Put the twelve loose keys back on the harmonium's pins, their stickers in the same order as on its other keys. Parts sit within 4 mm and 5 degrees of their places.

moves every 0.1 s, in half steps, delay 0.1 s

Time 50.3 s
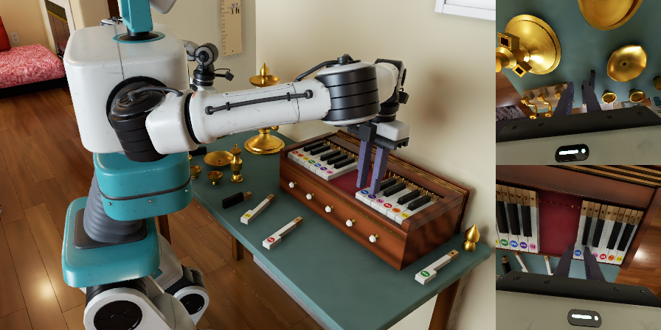C529 R566635458496600496557499418028e533554396 L454651575481598498547507412024e394571590

R496472500
R478474506
R457484514500500500495
R427492527
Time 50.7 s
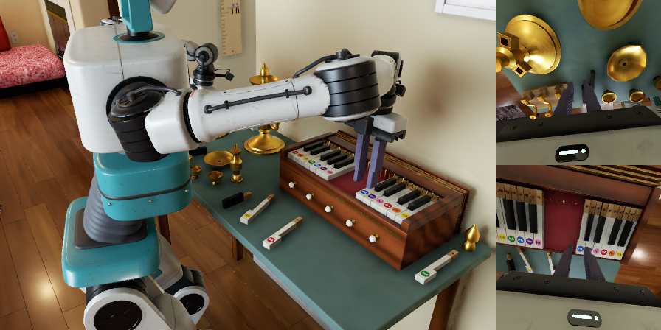C529 R561630459496600496557499418028e533551395 L454651575481598498547507412024e394571590

R402500536e495478507
R389508539500498500500
R386514542499496502500
R388522543
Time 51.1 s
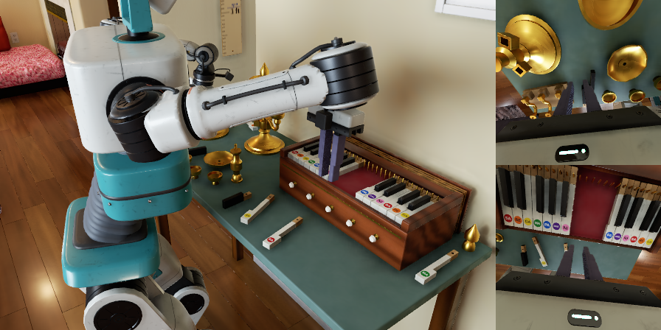C529 R541631467497600495558498418023e532547396 L454651575481598498547507412024e394571590

R389528543500498504500
R390530546500496504500
R390530546500496504500
R390532546500496504500
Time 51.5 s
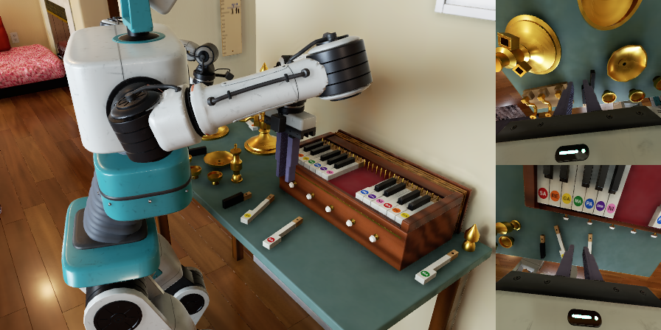C529 R513638478495600495560499420023e532548411 L454651575481598498547507412024e394571590

R391532544
R400528539501498503500
R410524535501498503500e480506572
R429524528
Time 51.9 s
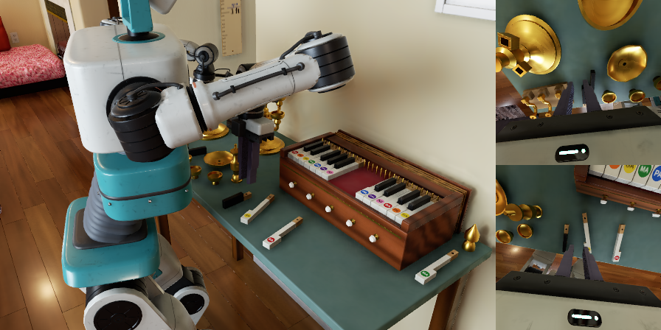C529 R493644486494600494562500421023e530550424 L454651575481598498547507412024e394571590

R451524518
R474530508
R493532501
R498520499
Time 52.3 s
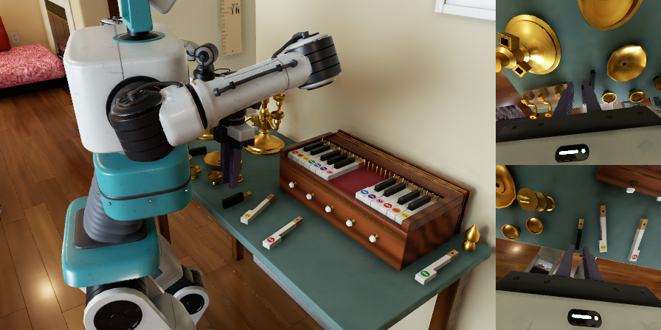C529 R484650489493600495562500421023e526553434 L454651575481598498547507412024e394571590

R500506500500498500500
R500500500
hold
hold
R500508500
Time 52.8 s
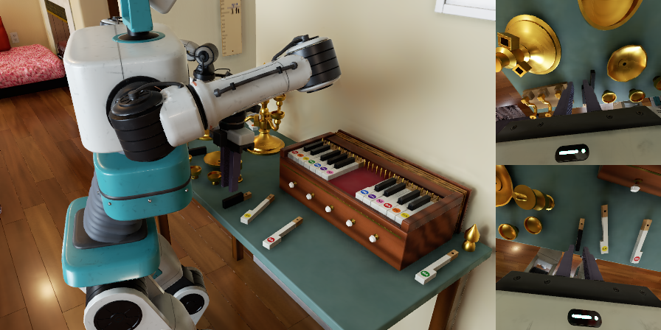C529 R484651489493600495562500422023e526554435 L454651575481598498547507412024e394571590

R498518499
R498528499
R498534499
R496532498
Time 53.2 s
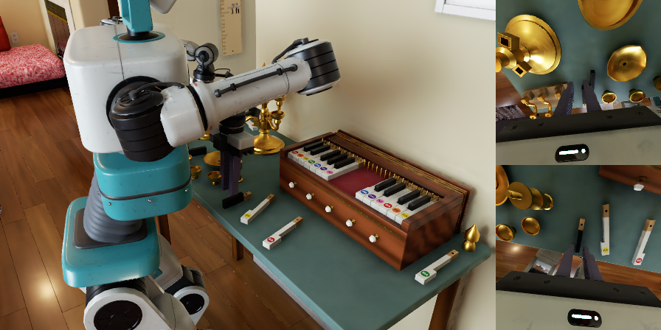C529 R484655489493600494562500422023e526556436 L454651575481598498547507412024e394571590

R496526498500498500478
R498518499
R500508500
R500504500
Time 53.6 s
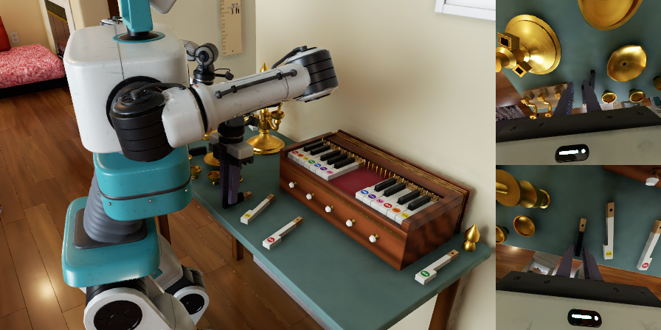C529 R483661488493600494563500422023e526560437 L454651575481598498547507412024e394571590

hold
hold
hold
hold
R502482501
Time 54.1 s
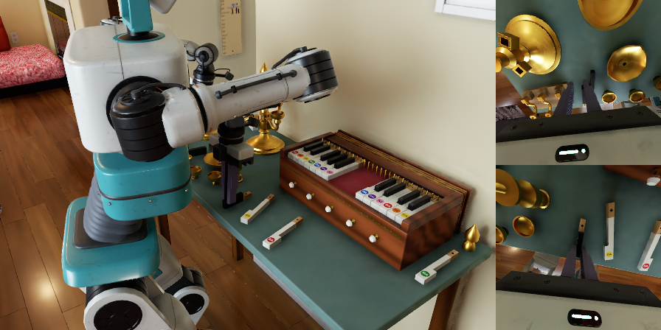C529 R483661488493600494563500422011e526560437 L454651575481598498547507412024e394571590

R504464502
R509448500
R514440493
R523438486
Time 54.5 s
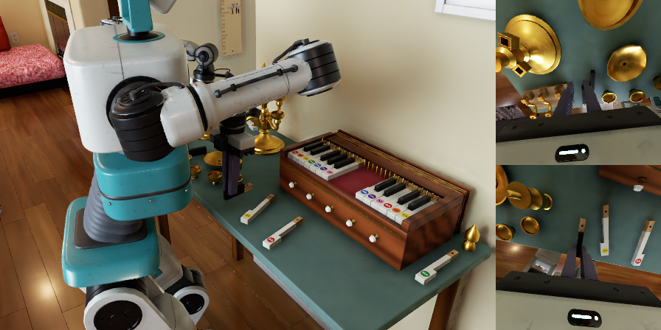C529 R485653488493600495563500422011e527556435 L454651575481598498547507412024e394571590

R533438479500502500500
R545438472
R560440463497502501500
R576444457497504501500
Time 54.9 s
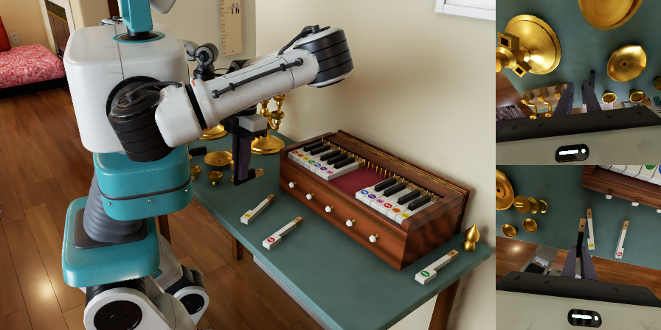C529 R495637482493600495562500422011e530547420 L454651575481598498547507412024e394571590

R587448455498504499500
R595452457498504499500
R602456462498504499500
R609462471498504499500
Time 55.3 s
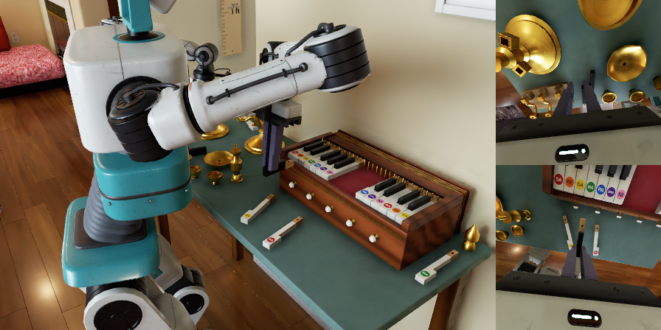C529 R516626473492600495559500420011e531544403 L454651575481598498547507412024e394571590

R612468479498504499500
R613478486498506499500
R616484490e501504503
R618494490499504497500e503506514
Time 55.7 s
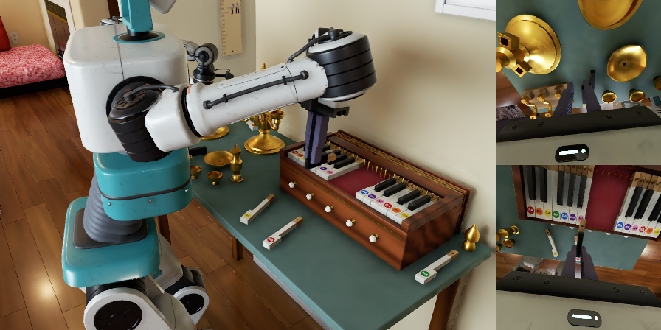C529 R538621469492599494557500418011e531545399 L454651575481598498547507412024e394571590

R615500491499504497500
R605508494
R595514493499502497500
R572520494
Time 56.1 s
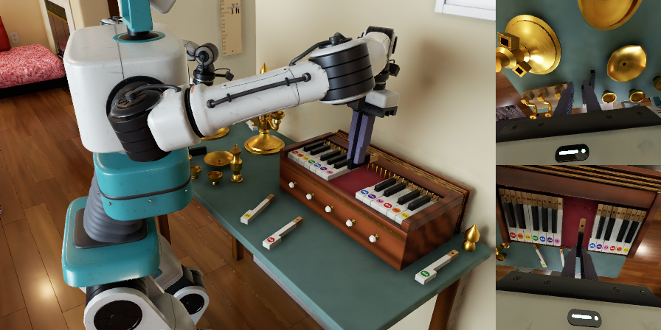C529 R564621467491599494555500416011e533549406 L454651575481598498547507412024e394571590

R551522498
R527520499
R508516501
R501516503501500498500
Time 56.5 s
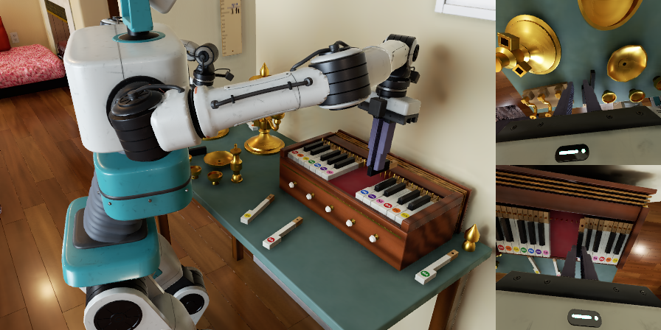C529 R571626466492599493554499416011e533553409 L454651575481598498547507412024e394571590

R499514502
R500508500
hold
R500500500
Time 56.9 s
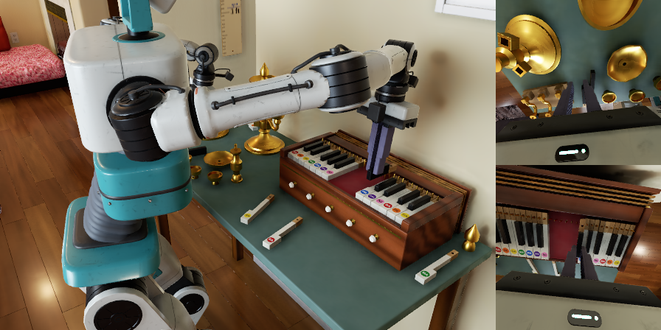C529 R571628466493600494554499416011e533554409 L454651575481598498547507412024e394571590

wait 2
R500502500
hold
R500508500
R500514500
R498520499
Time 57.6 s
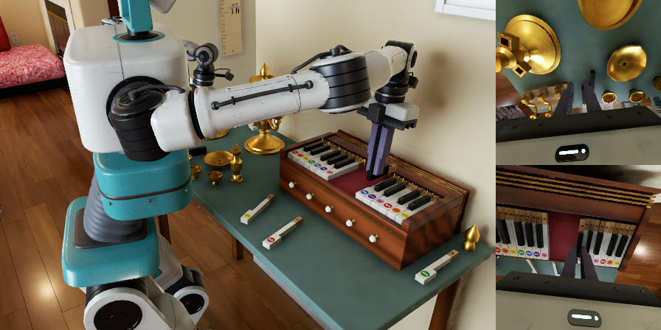C529 R571628466493600494554499416011e533554409 L454651575481598498547507412024e394571590

R498522499
R499522502500502500500
R499518502500504500500
R499512502500506500500
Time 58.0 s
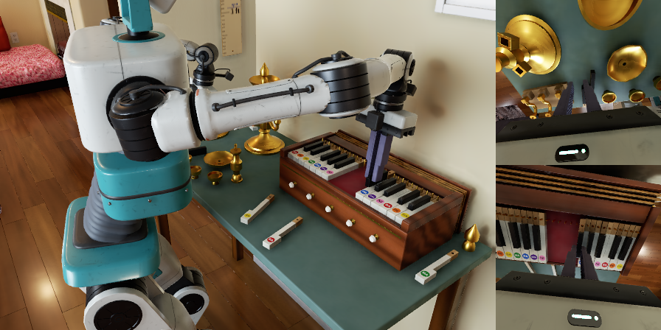C529 R571634466493600494554499416011e534557409 L454651575481598498547507412024e394571590

R499506502500506500500
R499504502
hold
hold
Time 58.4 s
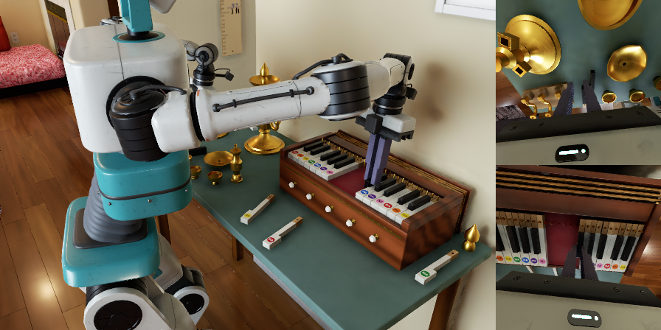C529 R571635467493600494551499414011e534557409 L454651575481598498547507412024e394571590

R500500500500500500510
R500500500500500500503
hold
hold
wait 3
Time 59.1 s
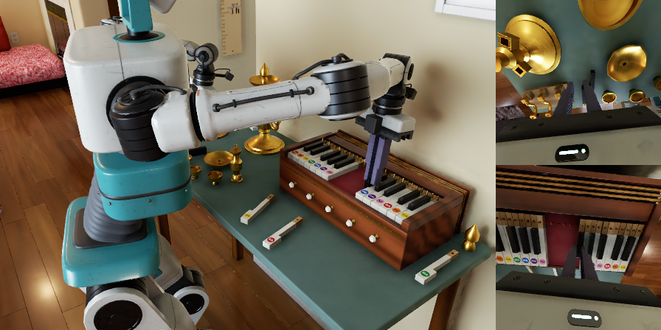C529 R571635467493600494551499414011e534557409 L454651575481598498547507412024e394571590

hold
hold
hold
R500486500
R502472496
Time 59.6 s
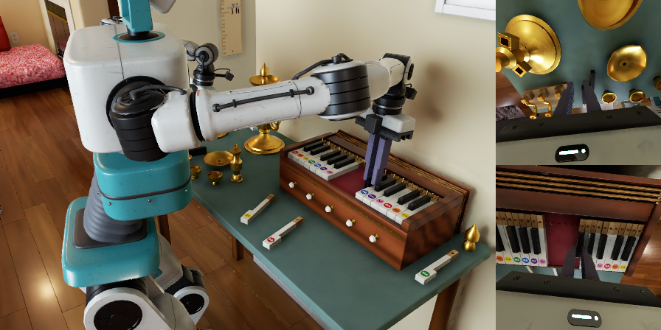C529 R571634467493600494551499414014e534556409 L454651575481598498547507412024e394571590

R508466482
R517466462500500500520
R528470440
R541476426
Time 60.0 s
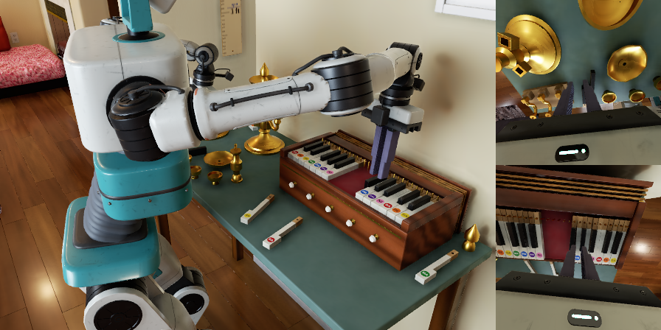C529 R574626459493600494551498414014e534553403 L454651575481598498547507412024e394571590

R555488419
R565498417
R563506416502498501500
R556508417505496498500
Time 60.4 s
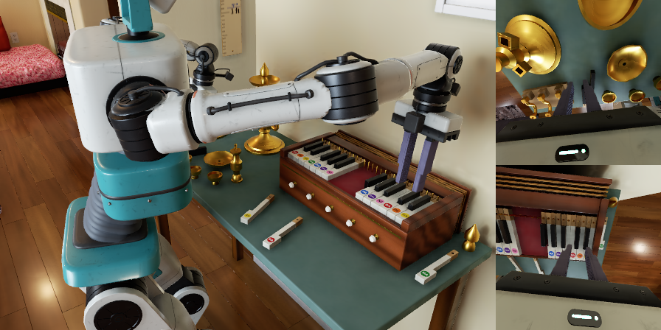C529 R587625441492600495551500414034e534555397 L454651575481598498547507412024e394571590

R540504419506496496500
R523500423505498498500
R509506434505498498500
R501518448505498498500
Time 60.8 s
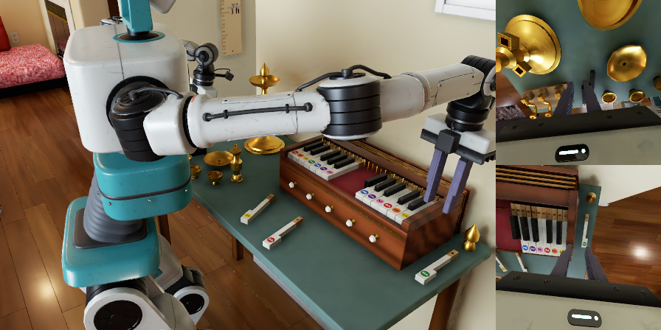C529 R593626424494600500553503415034e532557386 L454651575481598498547507412024e394571590

R497534462505498498500e489506456
R496548474505498498500
R496564485505496498500
R495576491505496498500
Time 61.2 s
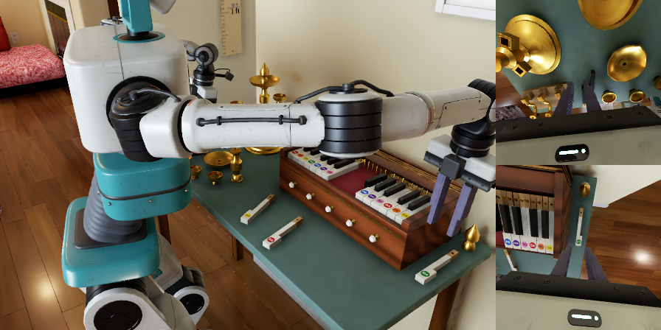C529 R592637418495600504555506417034e531560378 L454651575481598498547507412024e394571590

R495572496
R496562500503500499500
R498550504
R499538502
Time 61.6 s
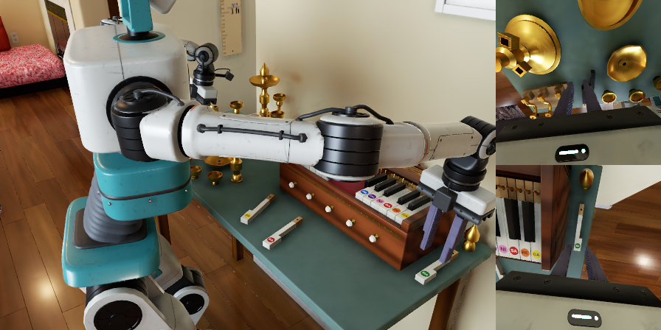C529 R592651417496600506556507417034e531567377 L454651575481598498547507412024e394571590

R499520502
hold
hold
hold
R500508500
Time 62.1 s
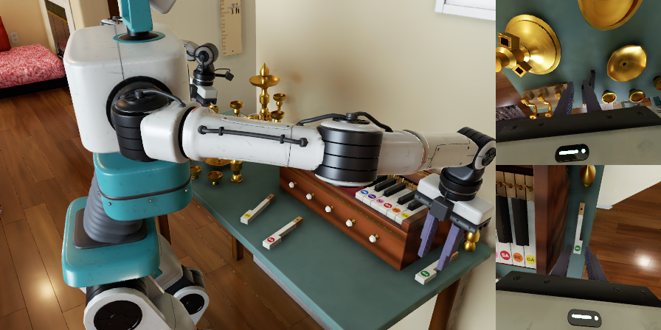C529 R591653417496600506556507417034e531568377 L454651575481598498547507412024e394571590

R499520502
R498528504
R499532502
R497532501
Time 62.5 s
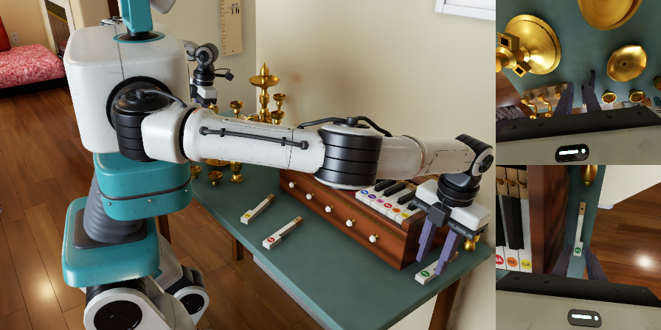C529 R591658418496600506556507417034e531570378 L454651575481598498547507412024e394571590

R499528502500500500466
R499518502
R499508502
hold
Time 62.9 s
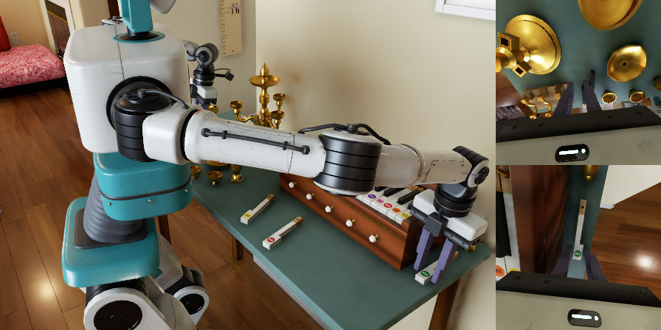C529 R591663418496600506556507417021e531573379 L454651575481598498547507412024e394571590

R500502500
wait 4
R501484498
R501460498
R502428496
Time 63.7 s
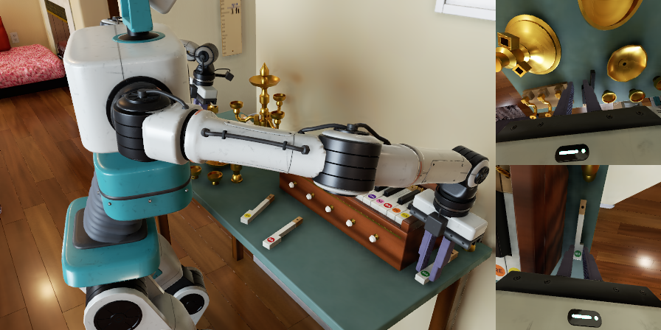C529 R591661418496600506556507417021e531571378 L454651575481598498547507412024e394571590

R498408495
R493402495
R489406495
R484412497e489454484
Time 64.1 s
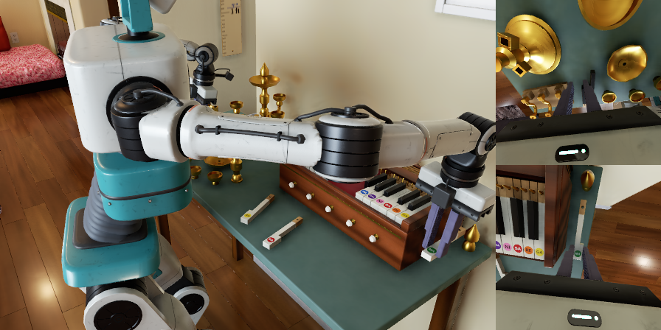C529 R590641417497600506556507417021e529561373 L454651575481598498547507412024e394571590

R476420500
R467436501499500502500
R461450505
R451464511498502504500
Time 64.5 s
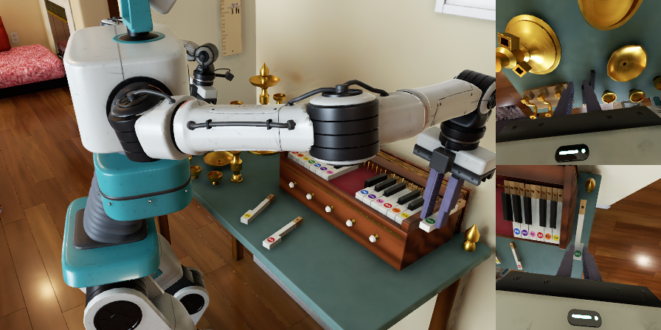C529 R585626417496600506556507417021e526555370 L454651575481598498547507412024e394571590

R441478520
R440492533498502504500
R445500546498502504500
R458504567499502506500
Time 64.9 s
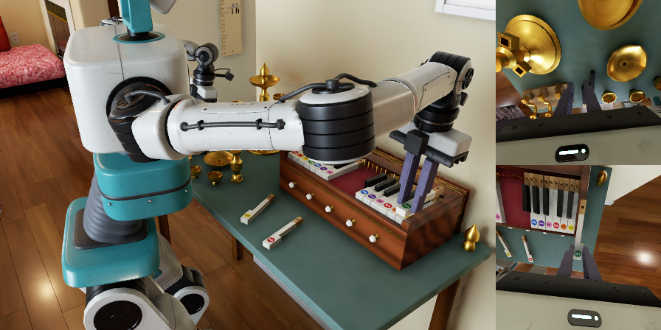C529 R573621421495600505555507416021e524552365 L454651575481598498547507412024e394571590

R472500588499504506500
R487498605498504505500e531486583
R491498616498504505500e531488599
R487502610498504504500e525496594
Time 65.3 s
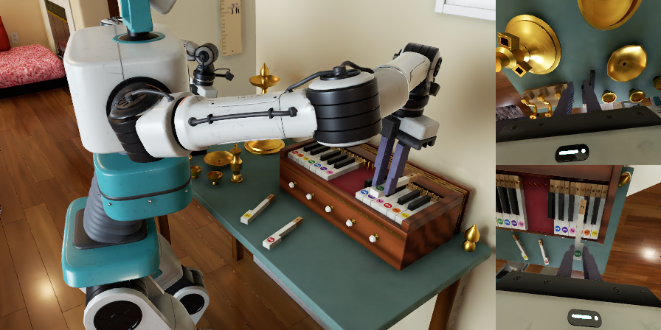C529 R566621443490599503552507415021e530550383 L454651575481598498547507412024e394571590

R482508597499504502500e516500579
R480514572
R483518549
R491518525502500501500
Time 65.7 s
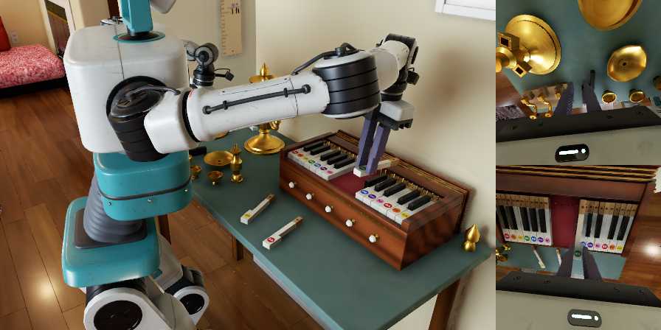C529 R563623461488599502550507414021e532550395 L454651575481598498547507412024e394571590

R499514508
R500514500
R501514498
hold
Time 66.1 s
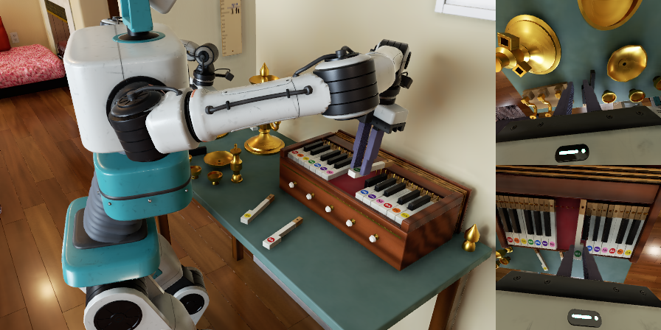C529 R562627464488599502550508414021e533552397 L454651575481598498547507412024e394571590

R500502500
hold
hold
R500500500500502500500
R498502499
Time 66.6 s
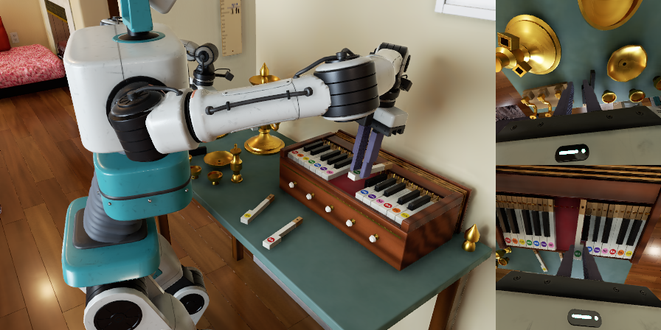C529 R562627464488599503550508414021e533552397 L454651575481598498547507412024e394571590

R498508499
R500514500
R500520500
R500522500
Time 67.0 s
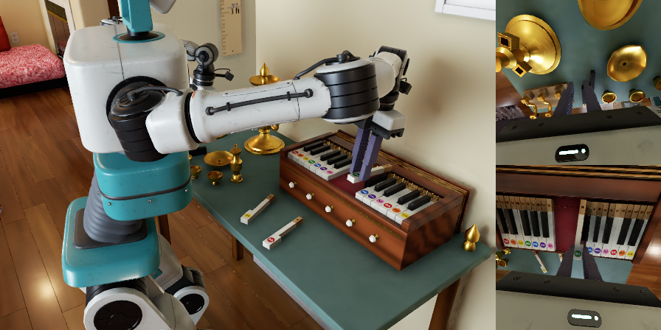C529 R562630464488599503549508413021e533554397 L454651575481598498547507412024e394571590

R501520498500498500500
R503516497500496500500
R504510495500494500500
R504506495500492500500
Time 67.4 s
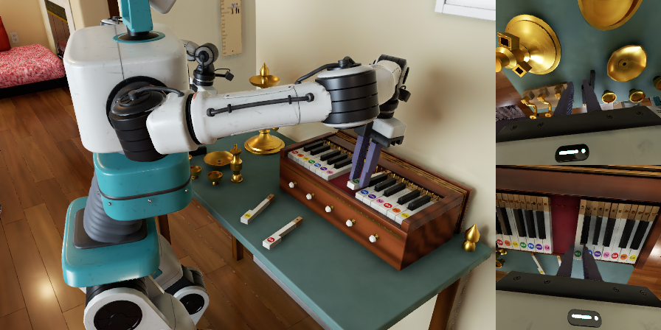C529 R562634463488599502551508415021e534555397 L454651575481598498547507412024e394571590

R504504495500494500500
R503502497500496500500
hold
R501502498
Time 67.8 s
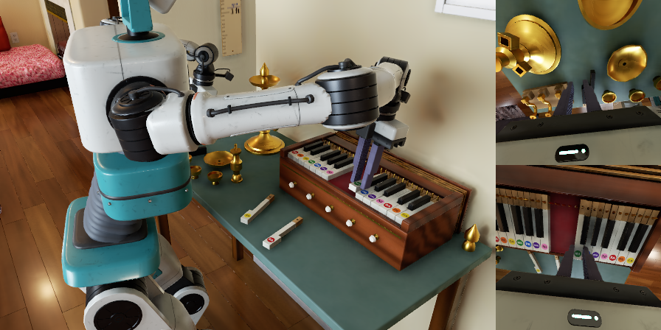C529 R563634463488599502554508417021e534556397 L454651575481598498547507412024e394571590

hold
hold
R500500500498500499510
R500500500498500499507
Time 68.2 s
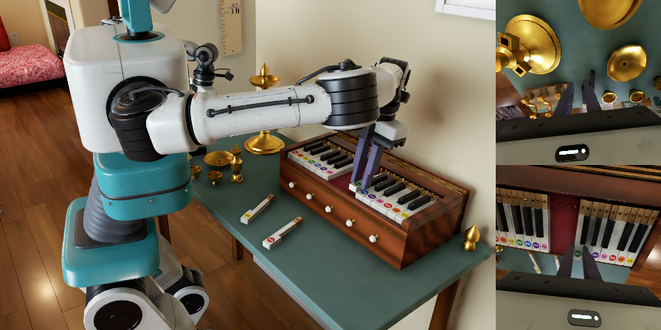C529 R563634462488599502555508417021e534556397 L454651575481598498547507412024e394571590

R500500500
hold
hold
hold
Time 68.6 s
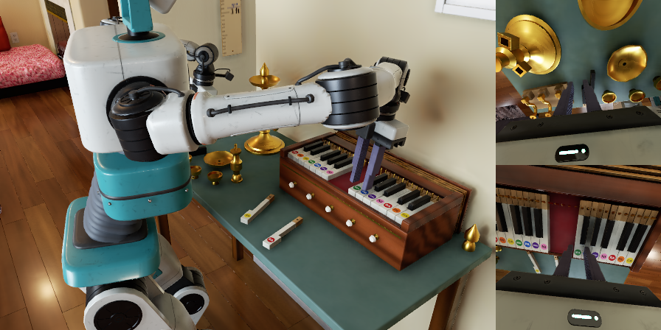C529 R563634462488599501555507417028e534556397 L454651575481598498547507412024e394571590

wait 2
R500486500
R497474501
R481476503
R461486505500500500505
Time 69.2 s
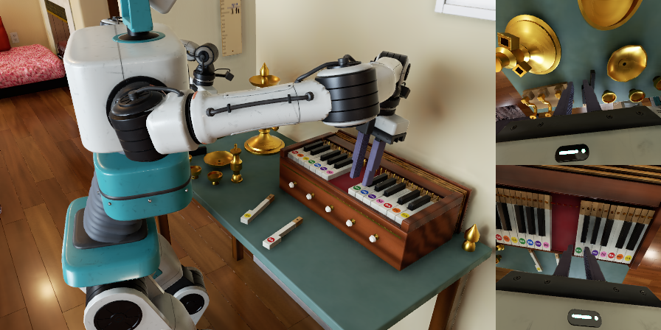C529 R561630463488599501555508417028e533554396 L454651575481598498547507412024e394571590

R432498510
R407508514500498500500
R394516517501492498500
R390522517501484498500e497488501
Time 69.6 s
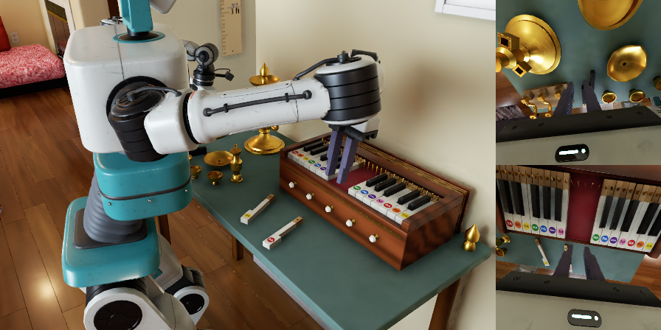C529 R545631465489599501556507417031e533552393 L454651575481598498547507412024e394571590

R390530517500476496500
R392534518499470493500
R395536520501470492500
R397538521501470492500
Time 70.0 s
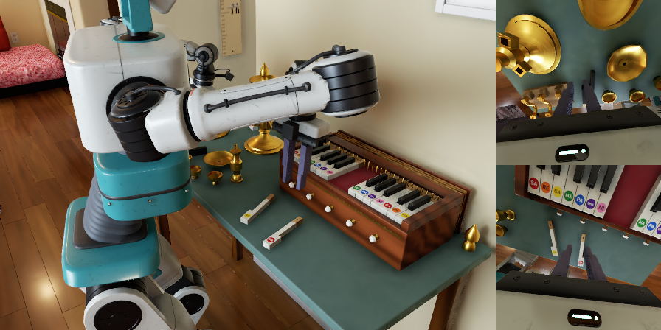C529 R518639470495600500573503432033e533550399 L454651575481598498547507412024e394571590

R404538519501472494500
R416538518502478496500
R435534515503486499500
R457532509501492498500
